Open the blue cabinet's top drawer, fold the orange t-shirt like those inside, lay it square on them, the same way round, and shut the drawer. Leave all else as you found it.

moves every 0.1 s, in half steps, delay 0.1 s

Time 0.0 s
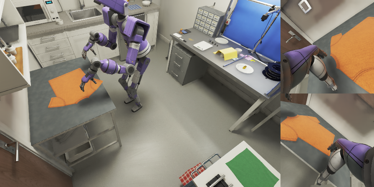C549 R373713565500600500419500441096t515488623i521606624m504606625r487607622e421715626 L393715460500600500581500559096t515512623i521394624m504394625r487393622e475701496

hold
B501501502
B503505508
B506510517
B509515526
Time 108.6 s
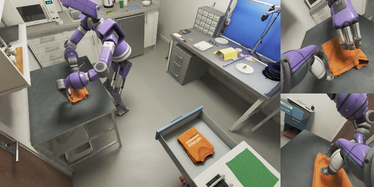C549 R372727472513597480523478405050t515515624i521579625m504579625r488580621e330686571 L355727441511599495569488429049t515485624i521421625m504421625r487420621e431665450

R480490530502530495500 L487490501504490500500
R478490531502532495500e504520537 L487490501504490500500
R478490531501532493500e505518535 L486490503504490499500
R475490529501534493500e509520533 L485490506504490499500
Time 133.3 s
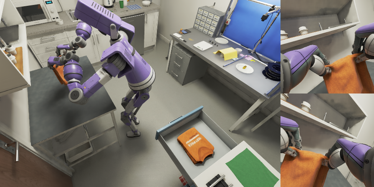C549 R336671497449582474414450512003t520535625i521555627m504552627r488547622e402614573 L337671469449582526586550510002t514465625i522448626m509448626r487451622e405671392

B481490511
B468483520
B457477526
B452474528
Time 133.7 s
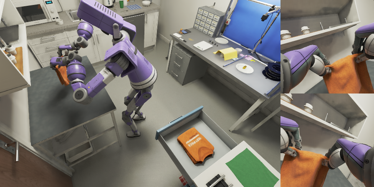C549 R342671496450582473414450509003t520535625i521555627m504552627r488547622e406614575 L343671468448582524586550513002t514465625i522448626m509448626r487451622e415671394

B453474528
B460478525
B471484518
B484491510
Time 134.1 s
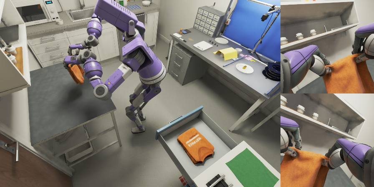C549 R363670497452582468414450502003t521535625i521555627m504551627r488547622e418614580 L366670470446582520584551520002t514465625i522448626m509448626r487451622e442671400

B496498504
B502502504
B502502510
B501502517
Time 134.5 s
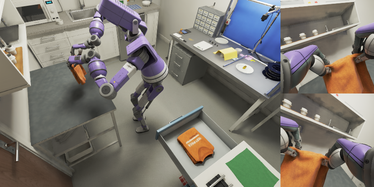C549 R366671496453582467413450500003t521535625i521555627m504551627r488547622e420614580 L370671469446582518584550522002t514465625i522448626m509448626r487451622e448671401

B501503523
B501505528
B502505533
B502506538
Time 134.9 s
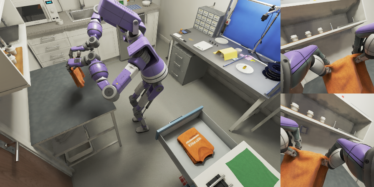C549 R366671486455582464414450494003t521535625i521555627m504551627r488547622e415614573 L372671459445582515582550527002t513465625i522448626m509448626r487451622e454671396

B502507543
B502508549
B503508553
B504509558
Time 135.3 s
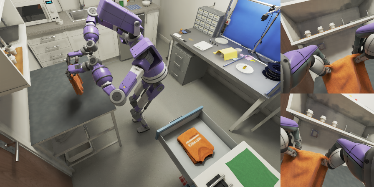C549 R369671465460582459415450483002t522535625i521555627m504550627r488547622e406614558 L378671439443582508578550538002t513465625i522448626m509447626r487451622e467671387

B504509561
B503510564
B503511568
B504511571
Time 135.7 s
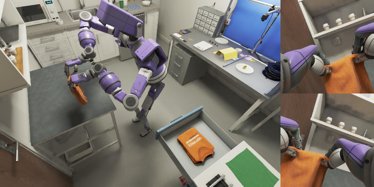C549 R377671436468582452420450468002t523535625i521554627m504550626r488547622e396614534 L390671412443582497569550551002t513465625i522448626m509447626r487451622e488671378

B504512574
B505513579
B505513580
B504513582
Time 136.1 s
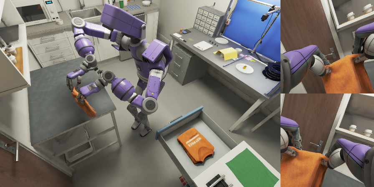C549 R393671404480582446429450451001t524535625i521554627m504549626r488547622e390614503 L412671383445582484556550566002t512465625i522449626m509447626r487451622e515671372

B504513585
B504513586
B505513584
Rt497542477 B505514586
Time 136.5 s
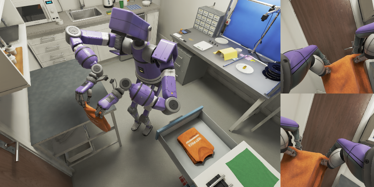C549 R420671372494582443444450434000t524535625i521554627m504548625r488547622e392614468 L444671357450582471538550578002t511465624i522449626m509447626r487450622e546671372

B505514586
Lr501503499 B504514586
B504513584
B504513583
